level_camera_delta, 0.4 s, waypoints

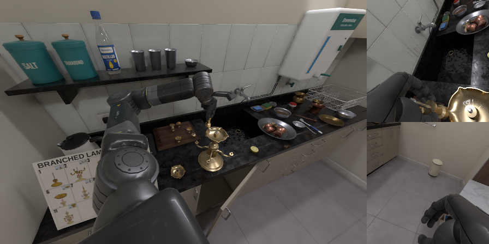R 487 446 -642, -9 94 32, 96 0 29, 19, tips 15 30 124, 23 64 125, 7 64 125, -10 40 66, -22 39 59. L 131 359 507, 1 100 0, -46 0 -89, 16, tips 15 -31 124, 25 -61 126, 7 -62 125, -10 -43 56, -22 -41 51. Base. Head 57 38. Camera 668, 0 62 79, 100 0 0

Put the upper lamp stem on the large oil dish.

R500501499t500500500i500499500m500500499r500500500l500499499 L523484463500495500485t502483494i498509497m500508497r500500500l500500500 B500500500
